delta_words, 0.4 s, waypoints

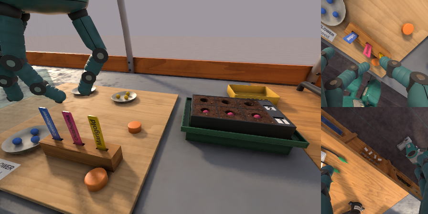R 516 -14 -196, 0 100 0, -89 0 -46, 126, tips 0 -75 146, 12 74 147, -12 74 147. L -125 71 191, 0 100 0, 93 0 36, 41, tips 0 16 145, 12 -69 147, -12 -15 147. Base. Head 18 29. Camera 209, 0 48 88, 100 0 0

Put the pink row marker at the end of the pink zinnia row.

R right 0t500500500i500500500m500500500 L left 15 down 15 near 6 ccw 3 close 1t500500500i500501500m500499500 B500500500 E500500
